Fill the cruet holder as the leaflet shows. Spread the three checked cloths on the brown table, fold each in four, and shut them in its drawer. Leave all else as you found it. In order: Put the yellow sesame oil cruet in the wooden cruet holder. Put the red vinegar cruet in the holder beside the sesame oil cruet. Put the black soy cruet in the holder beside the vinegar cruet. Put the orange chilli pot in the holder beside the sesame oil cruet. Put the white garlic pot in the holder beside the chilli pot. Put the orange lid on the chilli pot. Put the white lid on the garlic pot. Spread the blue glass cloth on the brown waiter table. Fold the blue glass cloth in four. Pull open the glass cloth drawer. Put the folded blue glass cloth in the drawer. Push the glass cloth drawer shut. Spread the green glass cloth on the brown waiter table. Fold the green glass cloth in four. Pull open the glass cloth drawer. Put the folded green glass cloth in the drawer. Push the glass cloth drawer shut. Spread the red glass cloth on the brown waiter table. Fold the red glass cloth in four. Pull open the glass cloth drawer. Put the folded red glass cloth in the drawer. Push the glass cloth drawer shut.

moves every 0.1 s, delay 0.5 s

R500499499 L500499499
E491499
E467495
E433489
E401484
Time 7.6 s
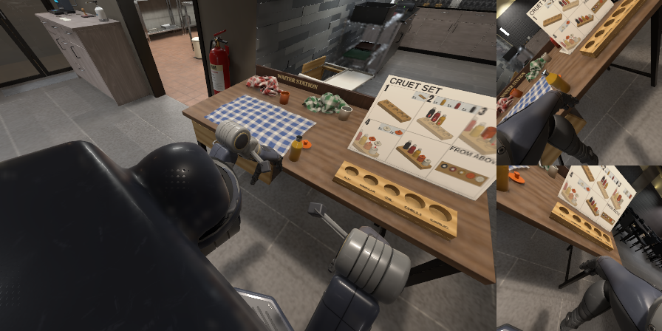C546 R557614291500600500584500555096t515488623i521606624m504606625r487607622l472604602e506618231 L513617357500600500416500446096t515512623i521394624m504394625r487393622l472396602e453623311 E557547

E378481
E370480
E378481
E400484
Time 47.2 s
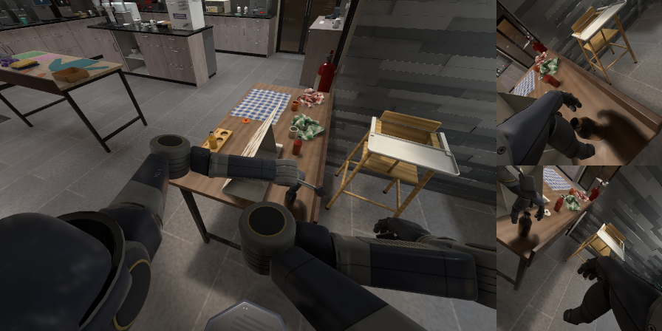C545 R583616298500600500535500594075t515502625i521591625m504592625r488593622l472593608e503572286 L540641358500600500443500418075t515498625i524408626m506409625r490459566l478461559e447574338 E520546

hold
hold
L499499499
hold
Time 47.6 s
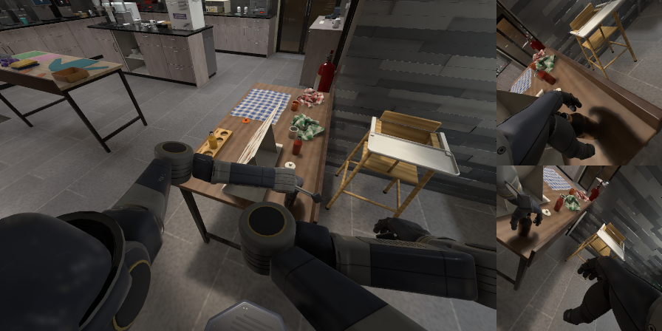C545 R583616298500600500535500594075t515502625i521591625m504592625r488593622l472593608e503572286 L541648358500600500443500418075t515498625i524408626m506409625r490459566l478461559e448578337 E520546

hold
L500499499
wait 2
Lt500496500i500504500m500505500
hold
Lt500496500i500504500m500505500
Lt500496500i500504500m500505500
Lt500496500i500504500m500505500
Lt500496500i500504500m500505500
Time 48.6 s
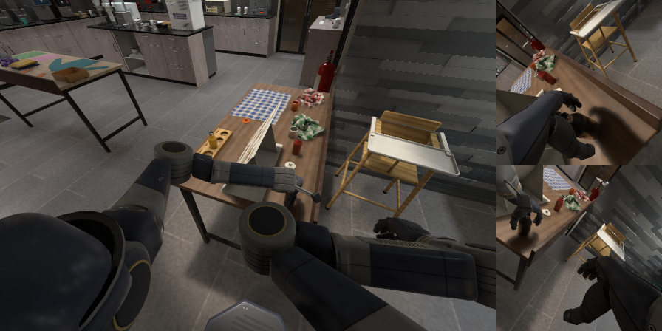C545 R583616298500600500535500594075t515502625i521591625m504592625r488593622l472593608e503572286 L540647358500600500443500418075t515498625i524408626m506409625r490459566l478461559e448578337 E520546

Lt500496500i500504500m500505500
Lt500496500i500504500m500505500
Lt500496500i500505500m500505500
Lt500496500i500505500m500505500
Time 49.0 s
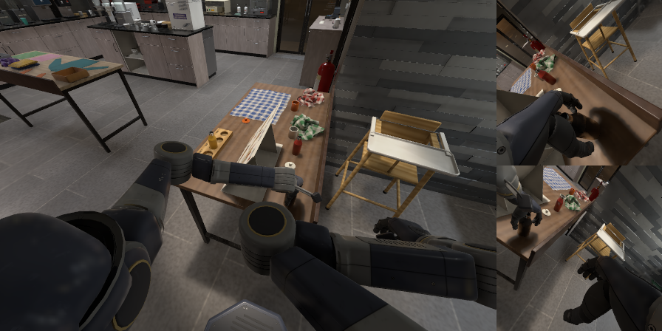C545 R583616298500600500535500594075t515502625i521591625m504592625r488593622l472593608e503572286 L540647358500600500443500418064t515493625i524413626m506415625r490459566l478461559e448578337 E520546

Lt500496500i500505500m500505500
Lt500496500i500506500m500505500
Lt500496500i500506500m500505500
Lt500495500i500506500m500499500
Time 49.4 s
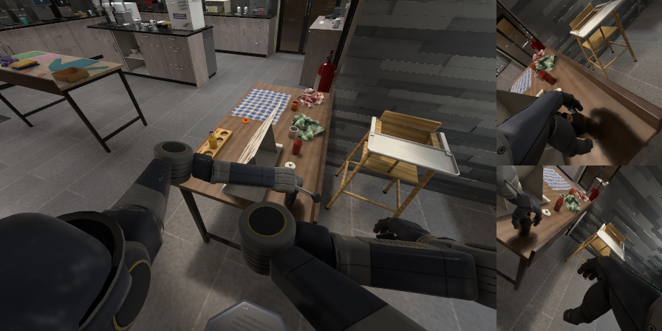C545 R583616298500600500535500594075t515502625i521591625m504592625r488593622l472593608e503572286 L540647358500600500443500418053t515488625i524419626m506422625r490459566l478461559e448578337 E520546

Lt499500500i500506500m500499500
Li500506500
Lt500494499i499503499m500503499
Lt502484497i499505498m500507498r500500498l501500498
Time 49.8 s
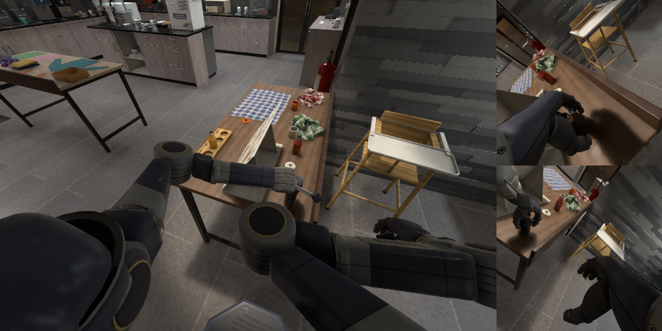C545 R583616298500600500535500594075t515502625i521591625m504592625r488593622l472593608e503572286 L540647358500600500443500418042t515484625i524425626m506427625r490459566l478461559e448578337 E520546

Lt503477495i499508497m500509497r500500497
Lt502479496l501500497
Li499510498m500510498r500500497
Lr500500497l501500497
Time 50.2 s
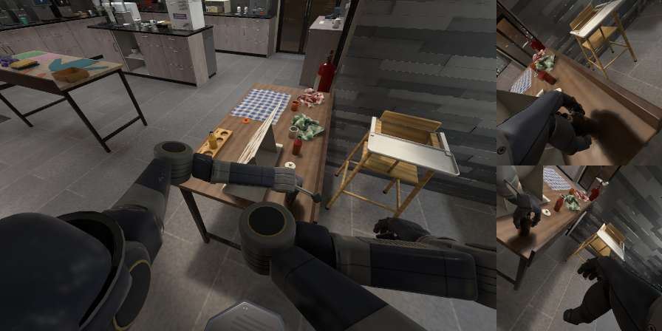C545 R583616298500600500535500594075t515502625i521591625m504592625r488593622l472593608e503572286 L540647358500600500443500418039t515483625i524431626m506427626r490459566l478461559e448578337 E520546

Lm499510497r500500497
hold
Lr500500497l500500498
R500499500
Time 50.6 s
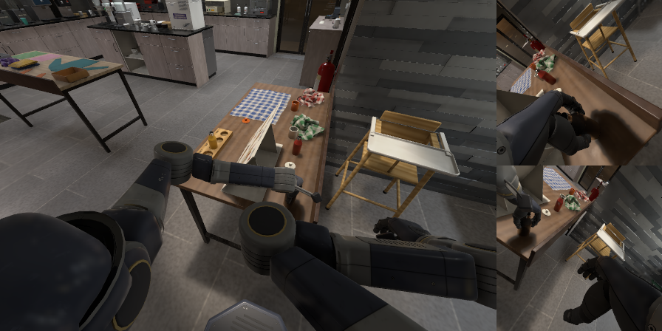C545 R583616298500600500535500594075t515502625i521591625m504592625r488593622l472593608e503572286 L540648358500600500443500418036t515481624i524431625m506429625r490459563l479461557e448578337 E520546

R500497502e500506499
R500494506502501499500e500517494 Lr499499498l500499499
R500492510e501529491
R497490514502499500500e504538489
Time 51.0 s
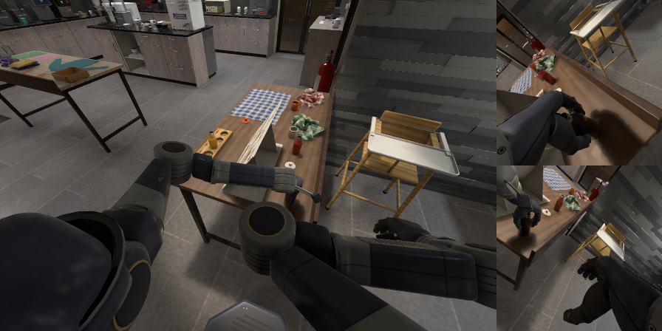C545 R583616298500600500535500594075t515502625i521591625m504592625r488593622l472593608e503572286 L540647358500600500443500418036t515481624i524432626m506429625r491460560l480461554e448578337 E520546

R492491516502498500500e506541484 Lm500509497r500499499l500499499
R487493515500498500500e507541481
R484496513499497501500e509538481 L500499499
R484499509499497501500e510532482
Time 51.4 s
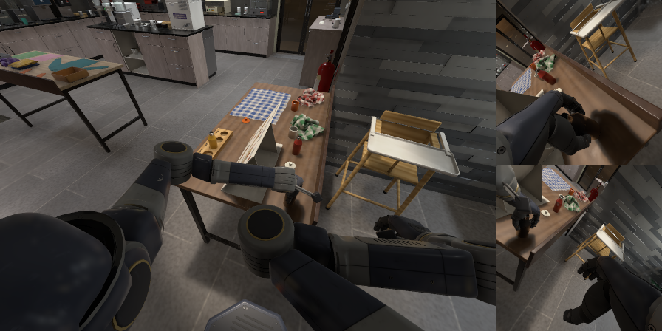C545 R583615300501600501536499593075t515502625i521591625m504592625r488593622l472593608e503575285 L540647358500600500443500418035t515481624i524432626m506429625r490459558l479461552e448578337 E520546

R487500506499498501500e508523486
R492501502499499501500e505513492
hold
hold
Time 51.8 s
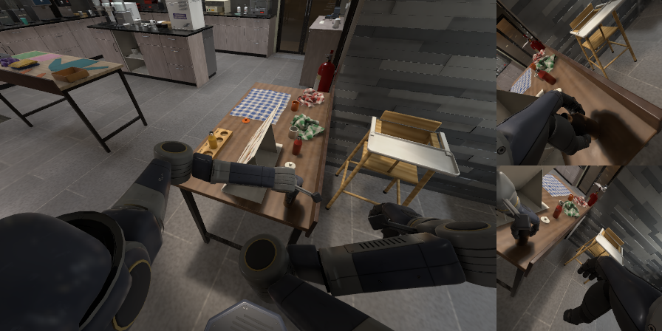C545 R580611307501600502534498594075t515502625i521591625m504592625r488593622l472593608e505592278 L540647358500600500443500418035t515481624i524432626m506429625r490458556l478459551e448578337 E520546

R500499499500500500500
hold
hold
Le498513496
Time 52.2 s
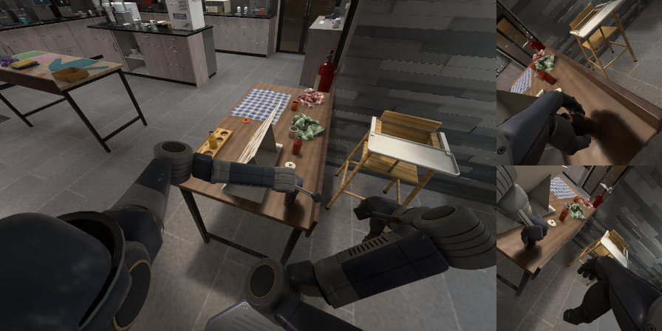C545 R574611310500600500531500595075t515502625i521591625m504592625r488593622l472593608e508603272 L540647358500600500443500418035t515481624i524432626m506429625r490458556l478459551e448578337 E520546

Le495531489
Le496537485
Le498534484
Le501533483
Le503532481
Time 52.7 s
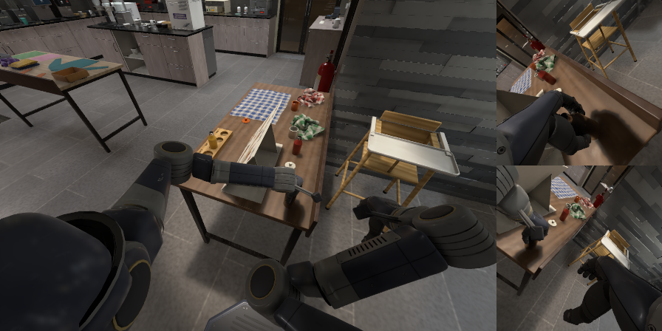C545 R574611310500600500531500595075t515502625i521591625m504592625r488593622l472593608e508603272 L540647358500600500443500418035t515481624i524432626m506429625r490458556l478459551e448578337 E520546

L501499498e506530480
Le508528479
Le509526478
Le510523478
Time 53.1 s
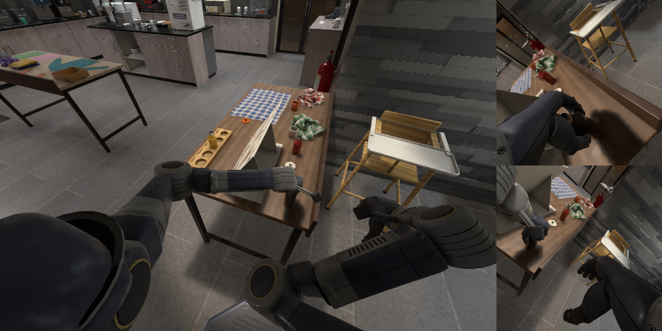C545 R574611310500600500531500595075t515502625i521591625m504592625r488593622l472593608e508603272 L540647358500600500443500418035t515481624i524432626m506429625r490458556l478459551e446592331 E520546

Le511521479
L500498499500500500500e512518481
L500492499e509508490
L500484499
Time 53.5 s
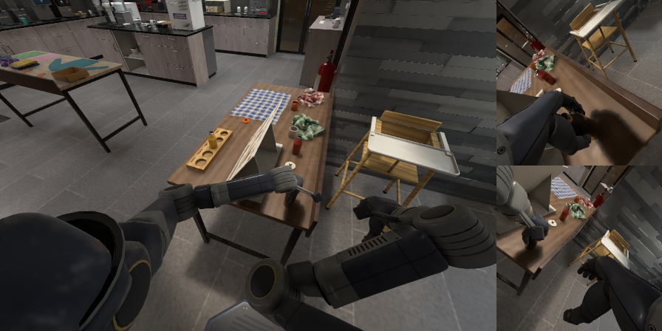C545 R574611310500600500531500595075t515502625i521591625m504592625r488593622l472593608e508603272 L540647358500600500443500418035t515481624i524432626m506429625r490458556l478459551e448605323 E520546

L500473498
L499465497t502479495i498510497m500510497r500499499l500499500
L496463493t502477495i498511497
L492466486500499500500
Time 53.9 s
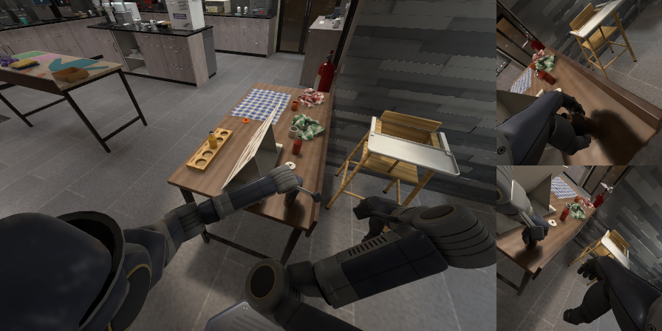C545 R574611310500600500531500595075t515502625i521591625m504592625r488593622l472593608e508603272 L540647358500600500443500418035t515481624i524432626m506429625r490458556l478459551e452615313 E520546

L484473478500498500500
L478480471500497500500m500511496e490505495
L474486465500497500500e485506494
L473488463500497501500e485507492
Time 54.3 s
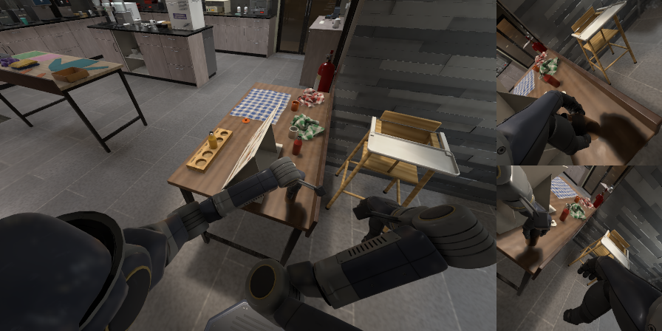C545 R574612310500600500531500595075t515502625i521591625m504592625r488593622l472593608e508603272 L540639358500600500443500418035t515481624i524432626m506429625r490458556l478459551e454613315 E520546

L472490462499497501500e488509489
L472490462499497500500e490510487
L471490465500498500500e490510486
L469491470500498501500e489509485
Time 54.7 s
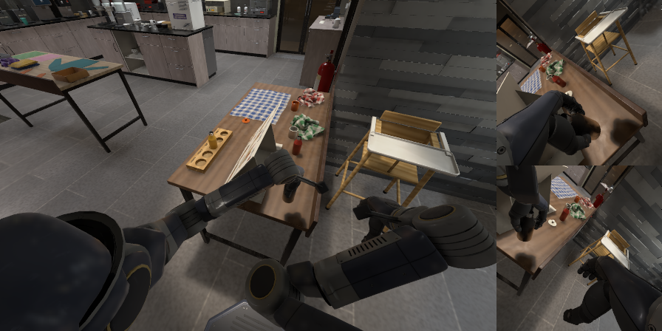C545 R574612310500600500531500595075t515502625i521591625m504592625r488593622l472593608e508603272 L534625349501600500445500416035t516481624i524432625m506429625r490457556l478458551e452613315 E520546

L466493478499497501500e487509483
L463495485499497501500e483510480
L460497493500497501500e479510475
L457498500500497501500e478511469
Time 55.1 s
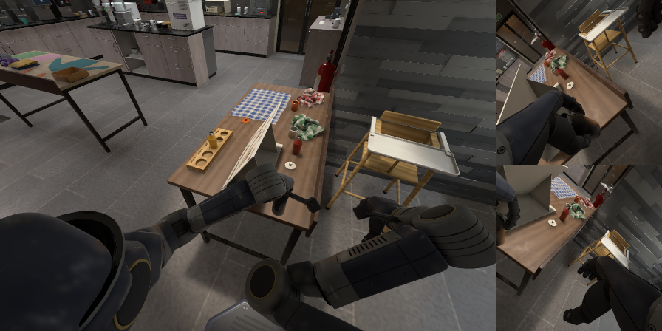C545 R574611310500600500531500595075t515502625i521591625m504592625r488593622l472593608e509603272 L521620333501600500449501414035t516481624i524432625m506429625r490457556l478458551e446617310 E520546

L455499505499497501500e480511465
L454499507e485510463
L454499508500498501500e491509463
L454499508500497500500e496507467
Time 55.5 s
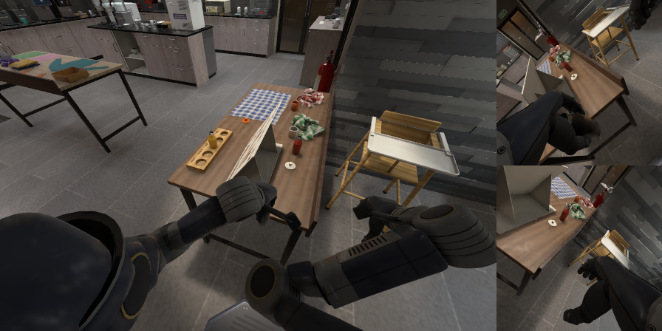C545 R574611310500600500531500595075t515502625i521591625m504592625r488593622l472593608e509603272 L506617324501600500452501412035t516481624i524432625m506429625r490457556l478458551e440622302 E520546

L454499508500496500500e499505474
L454499508500497501500e499503481
L454500509500497501500e496500487
L455500508500497501500
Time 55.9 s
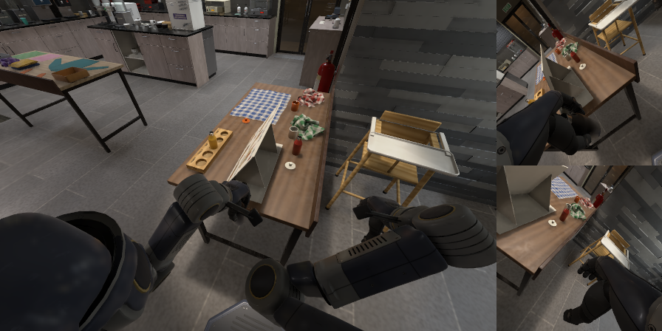C545 R574611310500600500531500595075t515502625i521591625m504592625r488593622l472593608e509603272 L487617326500600500456500410035t516481624i524432625m506429625r490457556l478458551e432627286 E520546

L460499507500497501500
L467498505
L477498503500499500500
L486499502500499500500
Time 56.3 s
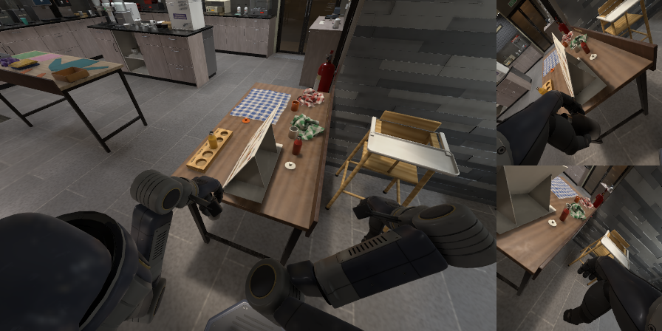C545 R574611310500600500531500595075t515502625i521591625m504592625r488593622l472593608e509603272 L466616330501600500460500408035t516481624i524432625m506429625r490457556l478458551e431629273 E520546

L493499500500499501500
hold
hold
hold
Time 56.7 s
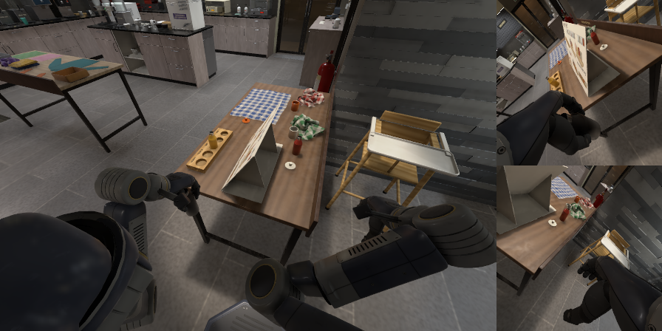C545 R574611310500600500531500595075t515502625i521591625m504592625r488593622l472593608e509603272 L450616334500600500464500407035t516481624i524432625m506429625r490457556l478458551e428629270 E520546

L501499499
Lt501477494
L502500499
hold
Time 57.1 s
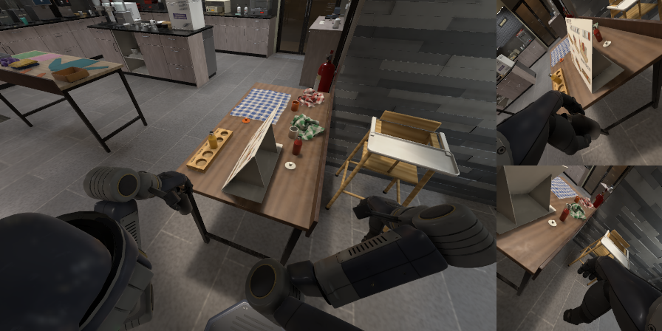C545 R574611310500600500531500595075t515502625i521591625m504592625r488593622l472593608e509603272 L444616335500600500465500406035t516481624i524432625m506429625r490457556l478458551e427628270 E520546

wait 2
B503502500
B511507499
B523514498
B535521498
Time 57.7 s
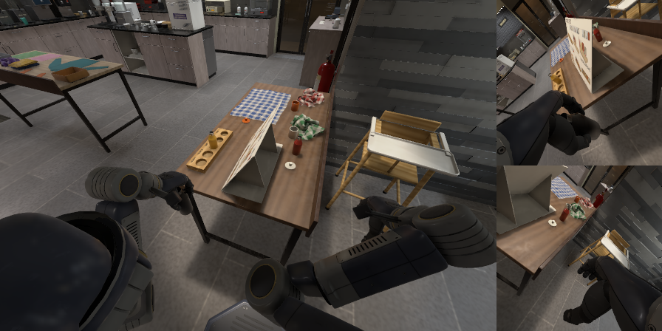C545 R574611310500600500531500595075t515502625i521591625m504592625r488593622l472593608e509603272 L445617335500600500465500406035t516481624i524432625m506429625r490457556l478458551e428628270 E520546

B544526497
B549529497
B551530497
B550529497
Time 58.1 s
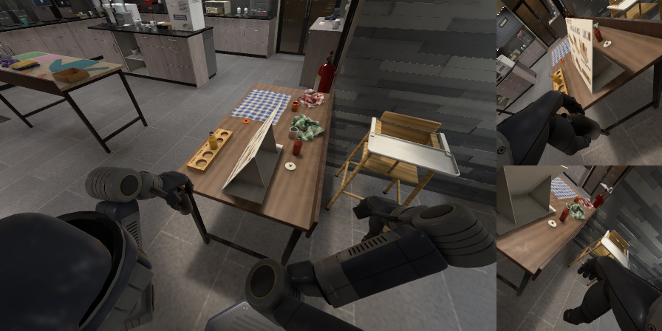C545 R574611311500600500531500595075t515502625i521591625m504592625r488593622l472593608e509603274 L445616336500600500465500406035t516481624i524432625m506429625r490457556l478458551e427628272 E520546

B545526496
B537522497
B527516498
B516509499
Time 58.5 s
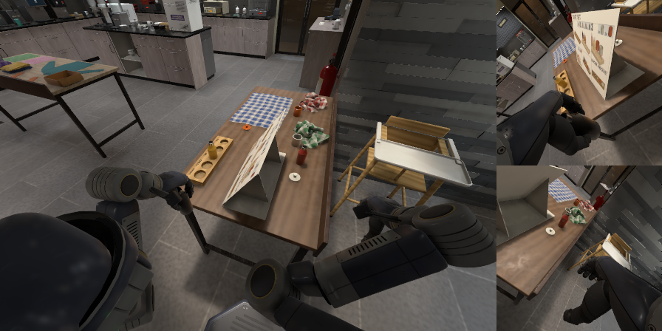C545 R574611311500600500531500595075t515502625i521591625m504592625r488593622l472593608e508603276 L445617335500600500465500406035t516481624i524432625m506429625r490457556l478458551e427628274 E520546

hold
hold
hold
hold
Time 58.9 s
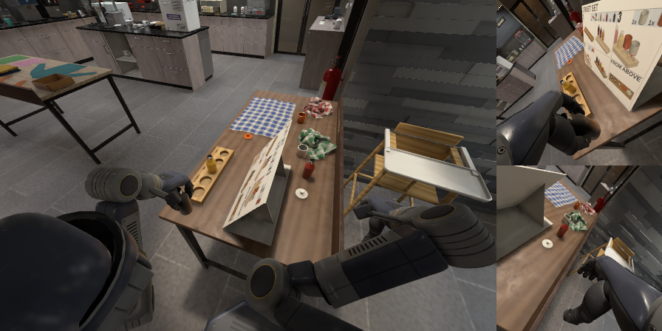C545 R574611310500600499531501595075t515502625i521591625m504592625r488593622l472593608e509603271 L445617334500600499465499406035t515481624i524432625m506429625r490457556l478458551e428628268 E520546

hold
hold
hold
hold
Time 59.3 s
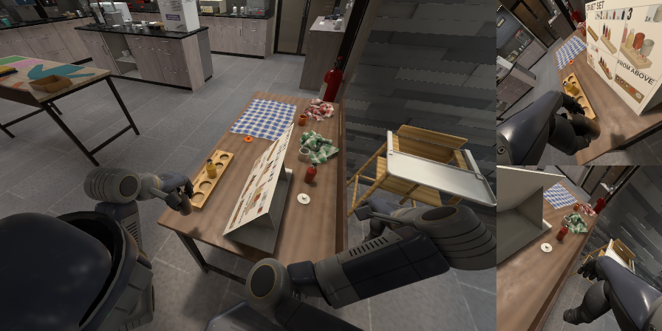C545 R574611309500600500531500595075t515502625i521591625m504592625r488593622l472593608e509603272 L445616334500600500465500406035t515481624i524432625m506429625r490457556l478458551e428628269 E520546

hold
Rt500499500i500502500m500501500r500499500
Rt500495499i501506500m500504500r500489500l501496501
Rt500490499i501508500m501509500r501463486l503473501
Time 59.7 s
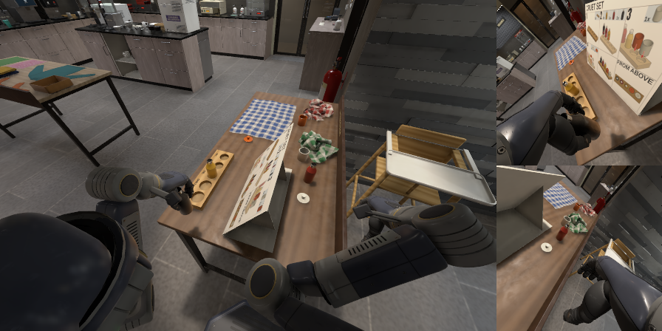C545 R574611310500600499531501595075t515502625i521591625m504592625r488593622l472593608e509603272 L445617335500600500465499406035t515481624i524432625m506429625r490457556l478458551e428628270 E520546

Rt500488499i502511499m502512500r502451461l507450484 L501499499
Rt500491499i502508499m502510500r502466452l506454459
Rr501487462l501477457
Rr501498483l500498472
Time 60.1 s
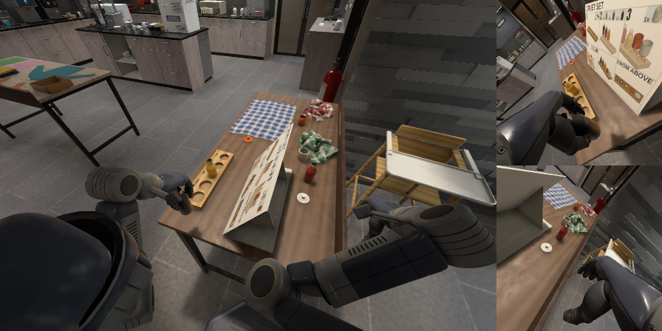C545 R574611310500600500531500595075t515502625i521592625m504592625r488592622l472593608e509603272 L445617335500600500465500406035t515481624i524432625m506429625r490457556l478458551e427628270 E520546

hold
Rr500500498l500501496
Rl501500498e510512496
Rl501500498e523525491 Lt500478495
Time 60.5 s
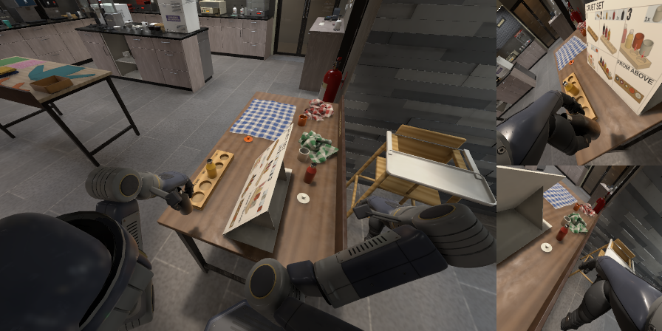C545 R574611310500600500531500595096t515489623i523605625m506604626r489542584l478541589e509603272 L445617335500600500465500406035t515481624i524432625m506429625r490457556l478458551e428628270 E520546

Re530530488
R501500499e531527488
Re531523488
Re531520488
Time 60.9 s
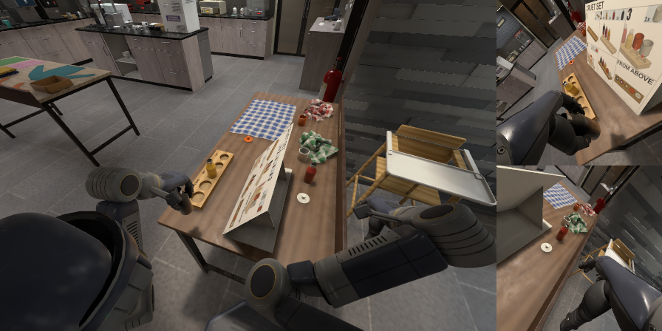C545 R574611310500600500531500595096t515488623i524606624m506606626r490540567l478539561e509603272 L445617335500600500465500406035t515481624i524432625m506429625r490457556l478458551e428628270 E520546

Re530517488
Re528514489
Re527512490
Re526510490 Lt502478495
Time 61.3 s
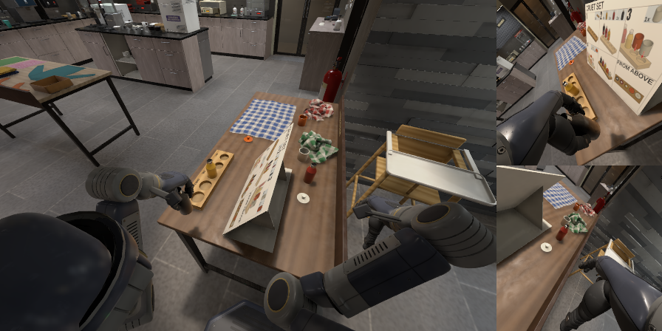C545 R574611310500600500531500595096t515488623i524606624m506606625r490540566l478539560e520615267 L445617335500600500465500406035t515481624i524432625m506429625r490457556l478458551e427628270 E520546

Re525508491
Re524506491
Re522505492
hold
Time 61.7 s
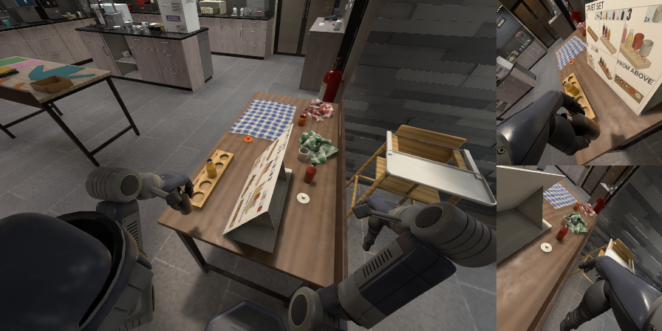C545 R574611310500600499531501595096t515488623i524606624m506606625r490540566l478539560e533622262 L445617335500600500465500406035t515481624i524432625m506429625r490457556l478458551e428628270 E520546

hold
hold
R499500505500499500500t500505501i500495501m500495500
R498501513500498500500t500512501i500488501m500488500
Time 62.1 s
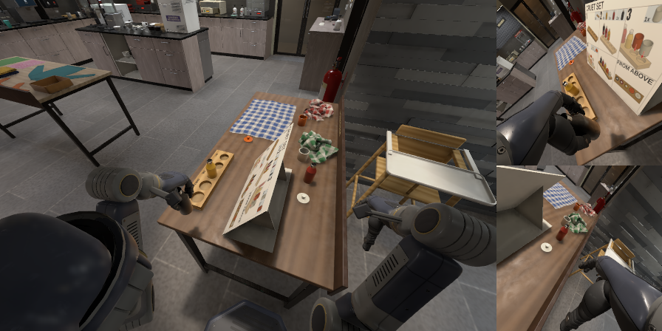C545 R574611310500600499531501595096t515488623i524606624m506606625r490540566l478539560e544626258 L445617335500600500465500406035t515481624i524432625m506429625r490457556l478458551e427628270 E520546

R497503523500496500500t500508501i500488501m500489500
R496503531501494500500t500506500i500496500m500496500
R495504538501493500500t500501500i500501500
R495504541501493500500t500512501i500496500m500495500r500500499l500500499
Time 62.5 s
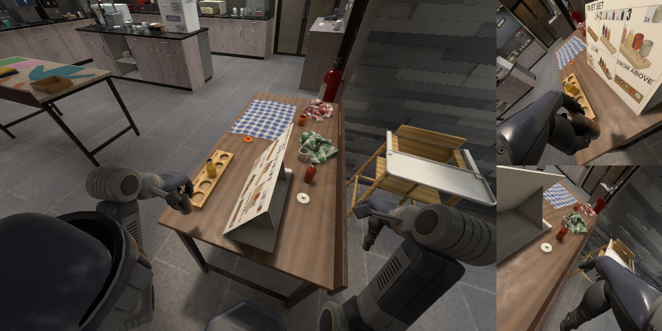C545 R574611310500600500531501595096t515488623i524606624m506606625r490540566l478539560e547627256 L445617335500600500465500406035t515481624i524432625m506429625r490457556l478458551e427628270 E520546

R494504543501493500500t500503500i500498500m500497500r500501500l501500500
R494504543501493500500t500511500i500496500m500495499r500500499l501500500
R495505543501492500500t500497500i500501500m500499500r500500501
R496505543501492500500t500496500
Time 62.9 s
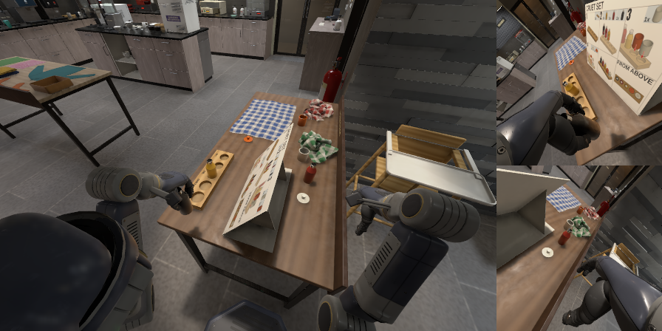C545 R573613320500600499525501597081t515498624i524593626m506595625r490540566l478539560e547625260 L445617335500600500465500406035t515481624i524432625m506429625r490457556l478458551e427628270 E520546

R496506543501493500500m500501500 Lt503478495
R496507543501494500500
R498509542501495500500
R499509542501496500500
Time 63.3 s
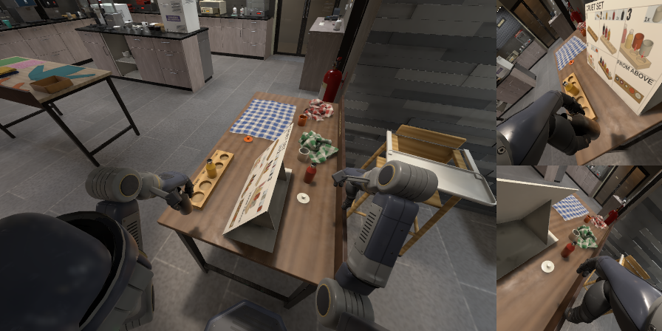C545 R570615340500600499514501599071t515506625i524591626m506591625r490540565l479539559e547620268 L445617335500600500465500406035t515481624i524432625m506429625r490457556l478458551e427628270 E520546

R500510542502496500500
R500510542502496500500
R500510537501497500500
R501508530501498500500
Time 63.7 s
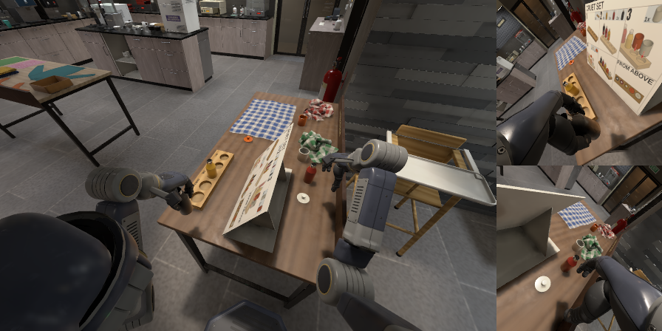C545 R568618359500600499503501600074t515502625i524592626m506591625r490540566l479539559e549614277 L445617335500600500465500406035t516481624i524432625m506429625r490457556l478458551e427628270 E520546

R501505521
R501502512501499500500
R501500505
hold
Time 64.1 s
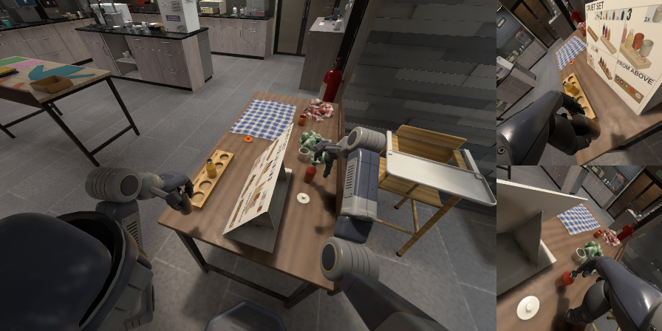C545 R568622376500600499497501600075t515502625i524592626m506592625r490540566l479539559e551605286 L445617335500600500465500406035t516481624i524432625m506429625r490457556l478458551e428628270 E520546

hold
hold
Lt501478495
hold
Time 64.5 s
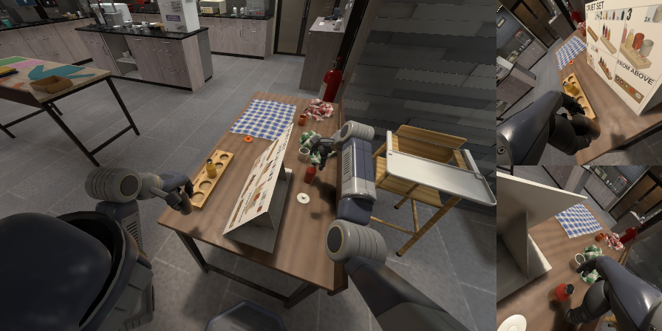C545 R568625388499600499494501600075t515502625i524592626m506592625r490540566l479539559e554597292 L445617335500600500465500406035t516481624i524432625m506429625r490457556l478458551e428628269 E520546

hold
R501499498
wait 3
R501507500
R501515501501500499500
R501524501
R501530501
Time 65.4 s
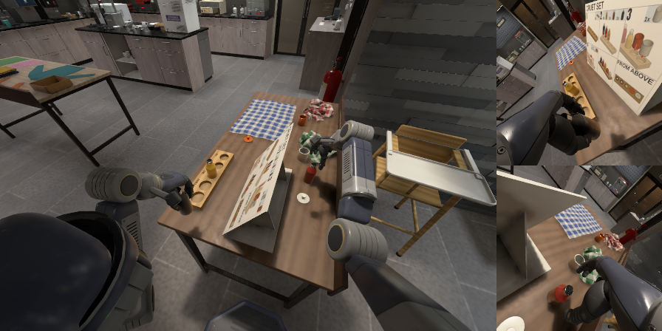C545 R568625389499600500494500600075t515502625i524592626m506592625r490540566l479539559e554596292 L445617335500600500465500406035t516481624i524432625m506429625r490457556l478458551e427628270 E520546

R501533500
R501532499
R500524498
R500515498 Lt500478495
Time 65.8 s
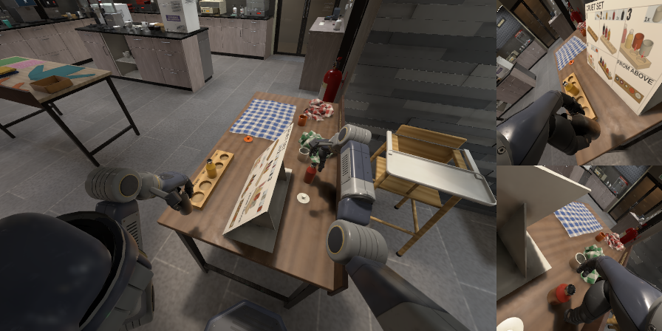C545 R569630390500600500494500600075t515502625i524592626m506592625r490540566l479539559e554597291 L445617335500600500465500406035t516481624i524432625m506429625r490457556l478458551e428628270 E520546

R500506499
hold
hold
hold
